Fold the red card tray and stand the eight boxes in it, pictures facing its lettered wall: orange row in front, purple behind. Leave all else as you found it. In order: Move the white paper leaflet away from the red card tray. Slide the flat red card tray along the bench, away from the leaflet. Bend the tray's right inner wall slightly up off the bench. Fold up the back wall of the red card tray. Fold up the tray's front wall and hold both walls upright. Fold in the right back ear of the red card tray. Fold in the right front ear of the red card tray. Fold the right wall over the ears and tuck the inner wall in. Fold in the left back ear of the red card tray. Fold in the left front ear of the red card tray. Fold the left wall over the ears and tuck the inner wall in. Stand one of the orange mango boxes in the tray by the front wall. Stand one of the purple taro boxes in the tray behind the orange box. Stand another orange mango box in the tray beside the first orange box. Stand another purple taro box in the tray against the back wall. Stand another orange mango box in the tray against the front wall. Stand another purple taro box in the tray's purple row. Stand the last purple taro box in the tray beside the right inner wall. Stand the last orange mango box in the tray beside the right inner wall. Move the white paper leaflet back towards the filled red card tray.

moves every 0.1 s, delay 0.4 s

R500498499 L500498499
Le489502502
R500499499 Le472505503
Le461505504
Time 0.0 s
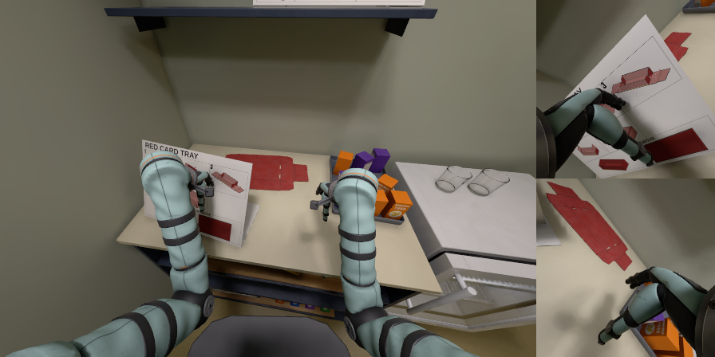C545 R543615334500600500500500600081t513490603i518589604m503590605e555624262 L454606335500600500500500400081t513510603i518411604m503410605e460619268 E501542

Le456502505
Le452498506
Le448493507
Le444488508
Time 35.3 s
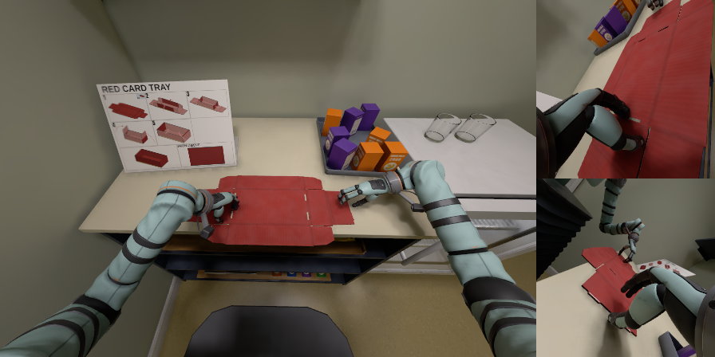C550 R564622326458591499409458500038t513514604i518565605m503565605e608604258 L470624316500600500442500418044t513489604i518432605m504433605e411617253 E501542

R486501500
R487499500
R492496500 Li500502500m500495501
R496491500t500507500 Lm500495501
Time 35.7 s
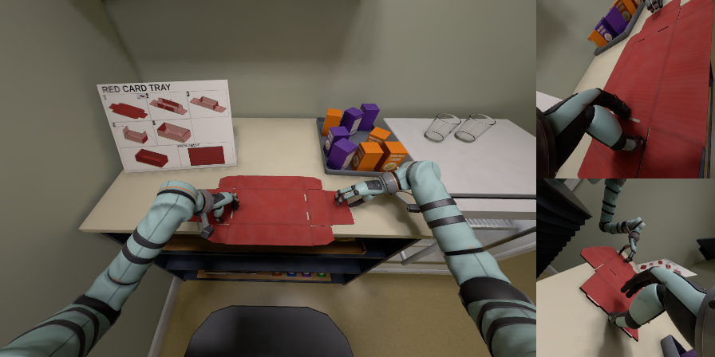C550 R561622326459591500409459500038t513514604i518565605m503565605e608604259 L470624316500600500442500418044t512489604i518432605m503433605e411617253 E501542

R497486500t500510500 Li500501500
R496483500t500512500 Lt500499500
R493483499t501513499 Lt501499500
R491485499t501514499
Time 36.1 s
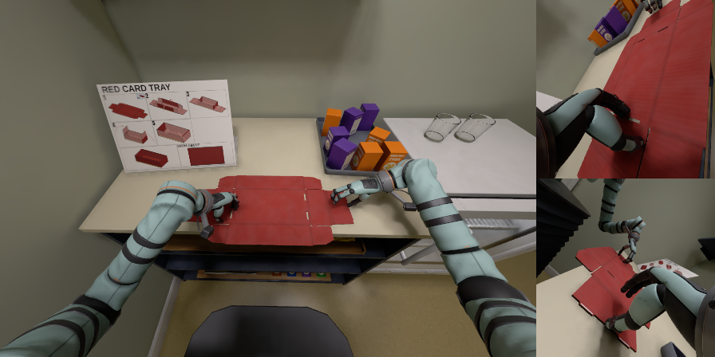C550 R558620326459591499409459500047t512506605i518565605m503565605e607604259 L470624316500600500442500418044t512490604i518433605m503432605e410617253 E501542

R488486500t501515499
R486487500t502516498 Li500500501
R485489500t502516498
R483492500t502516498
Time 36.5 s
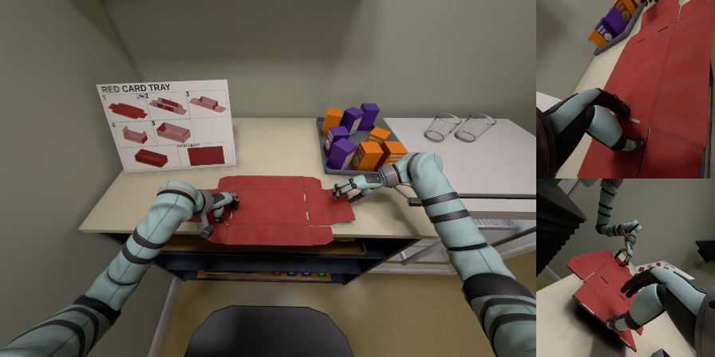C550 R557613326459591500409459500045t512507605i518565605m503565605e609602260 L469624316500600500442500418045t512490604i518433605m503432605e410617253 E501542

R482494500t502515498 Lt502499501i500499500
R484497500t502512499e491506503 Lt502498501
R490499500t502506500 Lm501498501
R500495500t500493501
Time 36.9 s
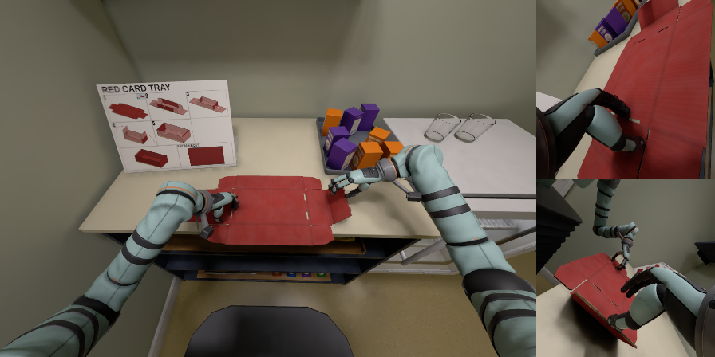C550 R553609326459591500409459500040t512512604i518565605m503565605e608601262 L469624316501600501442501418045t512490604i518433606m503431605e410617253 E501542

R510488499t499489501
R520490499t499490501 Lm500499501
R530506500
R529515500 Lm500500501
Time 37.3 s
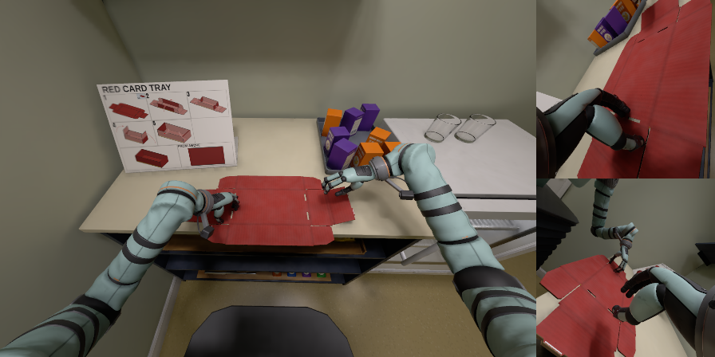C550 R549607326459591499409459500027t514525603i518565605m503565605e606602264 L470624316500600500442500419045t513489605i518433606m504430605e411617253 E501542

R514509500
hold
Lt502499499i500499499m500501501
hold
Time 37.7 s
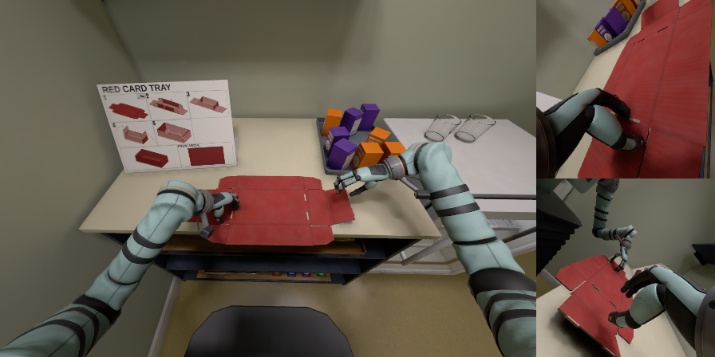C550 R560608326458591500409458500038t512514604i518565605m503565605e611599261 L470624316500600500442500419045t513489605i518433605m504430605e411617253 E501542

Li500499500m499501501
Lt502498500m499501501
Lt502497500m499501501
hold
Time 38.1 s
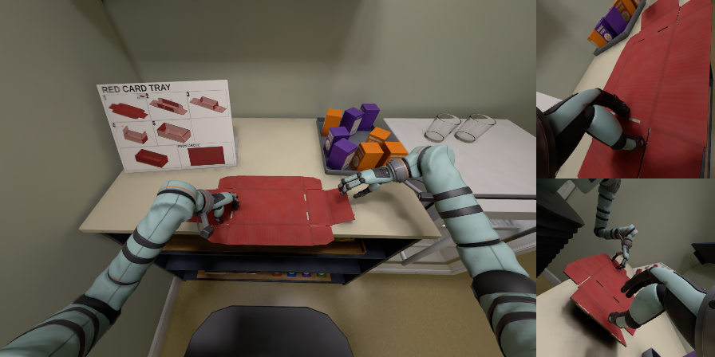C550 R561609326458591499409458500038t512514604i518565605m503565605e611599261 L470624316500600500442500419045t513490604i518433605m504431605e411617253 E501542

R498499500 Li500501500m499502501
hold
Lt502496501
R497498499t500498500i500502500m500502500 L498504499t502495501i500503500m500503501
R484498493500503496500t500492500i500508500m500507500 L498495500t501494500m500502500
R469498486500506492500t500487500i500513500m500512500 L499484501499499501500t502483498i500510499m500506499
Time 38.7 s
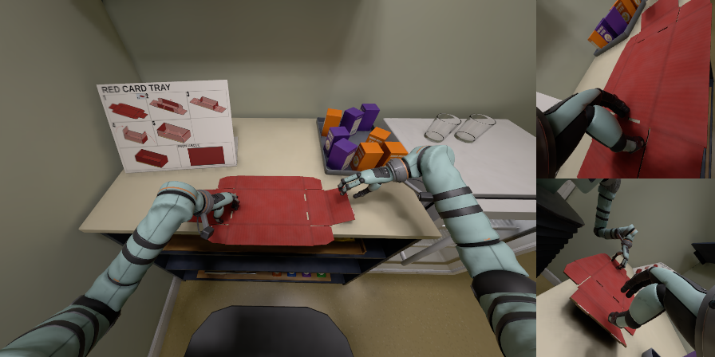C550 R561609326458591499409458500038t512514604i518565605m503565605e611599261 L470625316500600501442501419046t512490604i518432605m503431605e411617253 E501542

R461497483500507491500t500483500i500516500m500516500e493510496 L505478508497496501500t502473493i500517497m500510498
R460497482499507492500t501483499i500514500m500517500e491510500 L511481516494492502500t499504500i500498500m500501500
R467499485499505494500t501488499i500509500m500513500e492506502 L513488518493492502500i500492501
R484499492i500506499 L507494510
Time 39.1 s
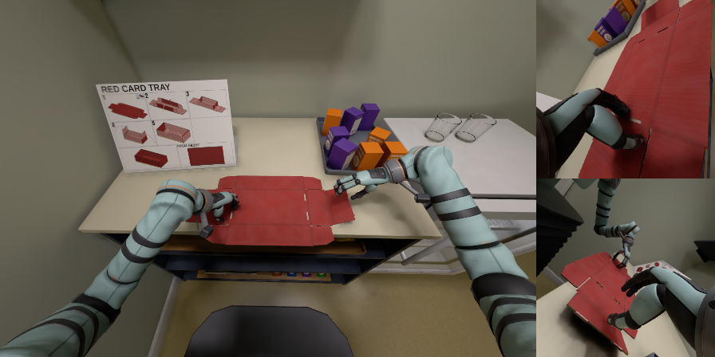C550 R556609323462593500407462503047t512510604i518570605m503570605e611600259 L470623316500600500442500419039t513486604i518435605m503433605e410617253 E501542

L502497502
R499499498500500500500
hold
hold
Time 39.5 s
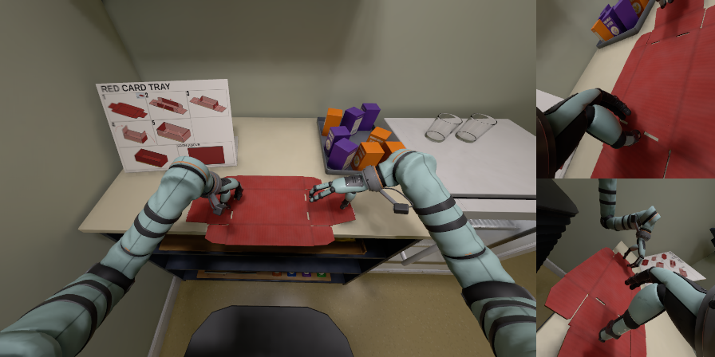C550 R542609317473596503404473511081t513491604i518587605m503589606e609603258 L474617322498600491450492414034t513482604i518437605m503436605e415611266 E501542

R482500492500501499500 L509497513495494502500
R464501484 L518495527491489503500
R458501482500501499500e482512506 L520495532490487503500
R457502481500501498500e479512508 L520495531489486503500
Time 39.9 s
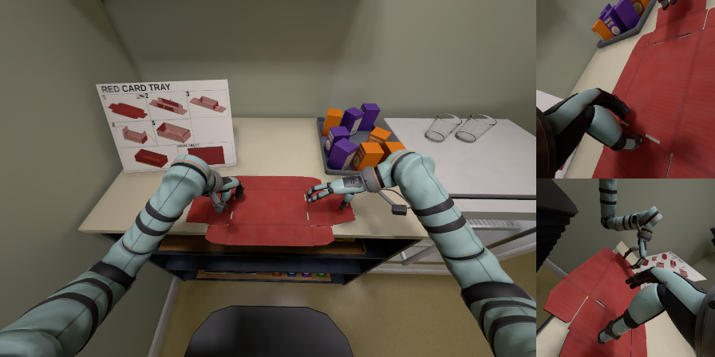C550 R541609317473596503404473511081t513490603i518589604m503590605e608603258 L474616322498600492450492414039t512487604i518435605m503435605e415611267 E501542

R457501481500502498500e478511508 L520495530489486504500
R457501481e476510509 L520494531490486504500
R458501480500501499500e474510509 L520494531491487503500
R458502481500501499500e471510509 L520495530490487503500
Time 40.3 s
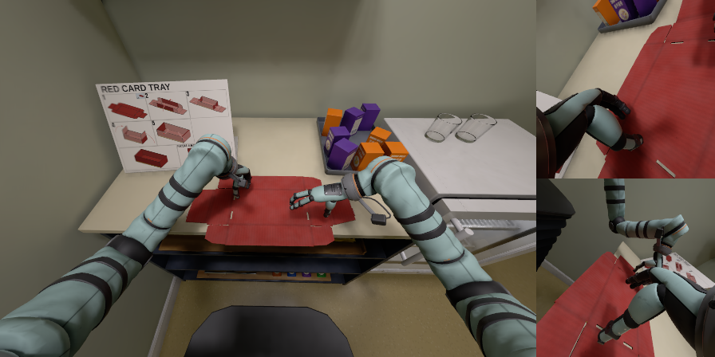C550 R527610310475597503404475513081t513490603i518589604m503590605e604606260 L481615333496597478465478409039t512487604i518435605m503435605e423605279 E501542

R460504482500501499500e470510507 L520497529490487503500e535460522
R464507484500501499500e472510503 L518500527492487503500e534458518
R477516489500501499500e481512493 L510508518496491502500
R491523494e491513484 L504516507499496501500
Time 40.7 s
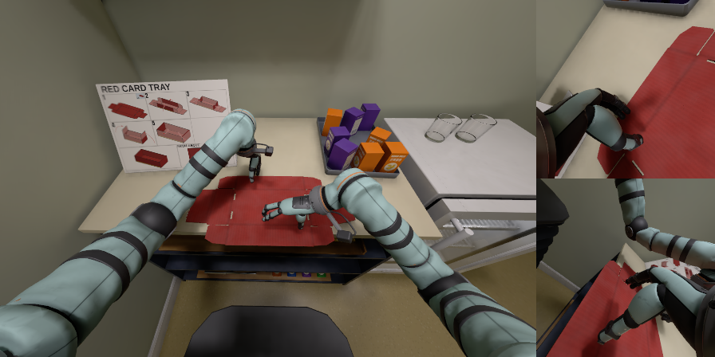C550 R506611301478598503404478515081t513490603i518589604m503590605e590612265 L491613348497591458488458410039t512487604i518435605m503435605e442589294 E501542

R497516497 L501512501
L499503499
hold
hold
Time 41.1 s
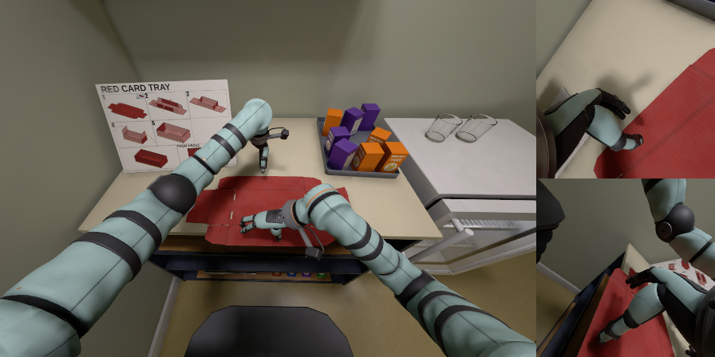C550 R496619296480598503404480517081t513490603i518589604m503590605e582617262 L496617356500586450501450414039t512487604i518435605m503435605e452578299 E501542

hold
hold
hold
R501498499 L499498498
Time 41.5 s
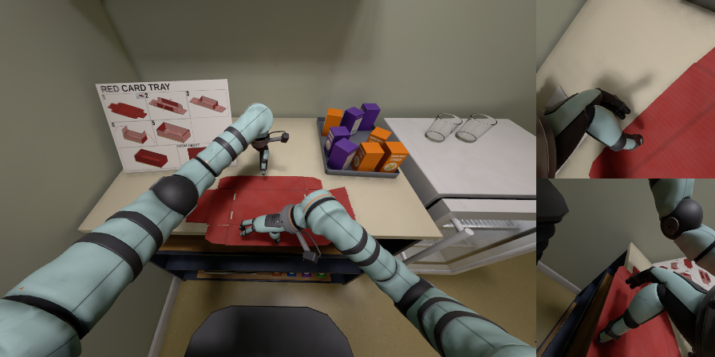C550 R495620296480598503404479517081t513490603i518589604m503590605e581617261 L496618357500587450501450413039t512487604i518435605m503435605e452578298 E501542

hold
R500499499 L499498498
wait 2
R497503499 L498502498500501500500
R495507499500501500500 L498505497
R496506499 L498504497
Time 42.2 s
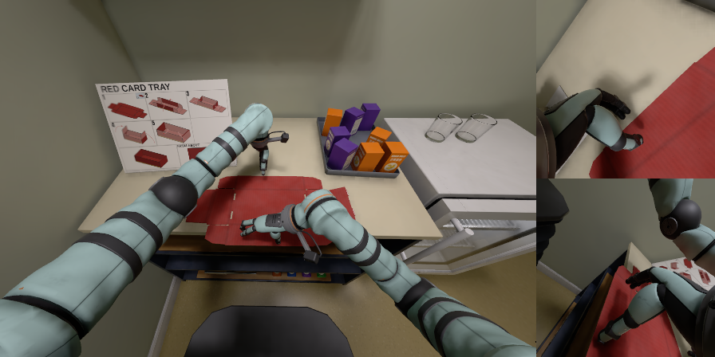C550 R496620296480598503404479517081t513490603i518589604m503590605e582617261 L496618357500587450501450413039t512487604i518435605m503435605e452578298 E501542

R499504499 L499502496
R500502499 L499500492
L499499487
Rt499500500 L499498485
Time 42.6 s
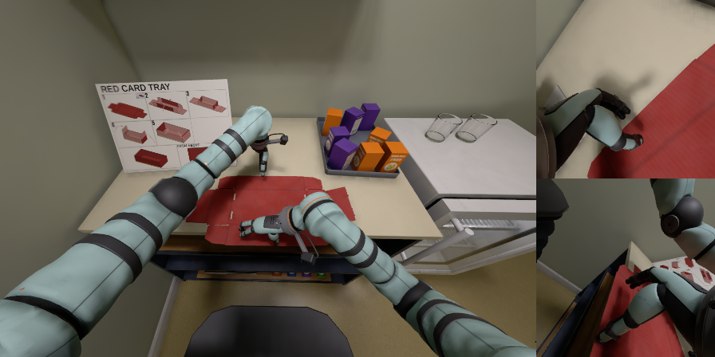C550 R495622296480598503404479517081t513490603i518589604m503590605e581618260 L496620356500587450500450413039t512487604i518435605m503435605e451579298 E501542

L499498486e491505498
L500498491
R501497500
R505485505500499499500
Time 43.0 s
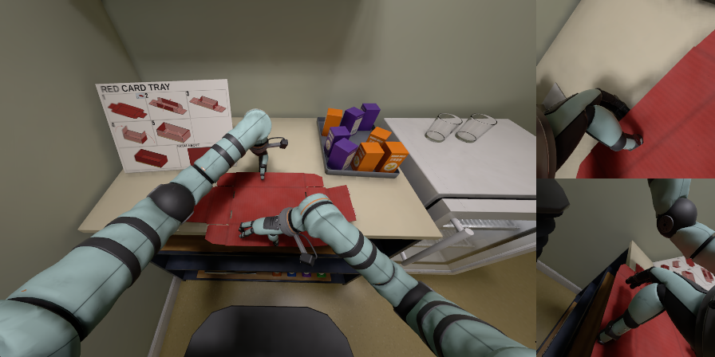C550 R495623296480598503404480518081t513490603i518589604m503590605e581619259 L495621353500587451500451413039t512487604i518435605m503435605e449583297 E501542

R511475512500498498500
R520483523500496495500e512480526
R528495532499494493500e514479523
R532500536499493493500e515478521
